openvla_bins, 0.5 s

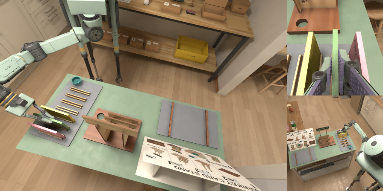R -447 110 635, 59 57 56, -28 81 -52, 9. Base. Camera 762, 10 -51 -85

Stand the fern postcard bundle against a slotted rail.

158 90 74 128 127 126 13 128 128 128
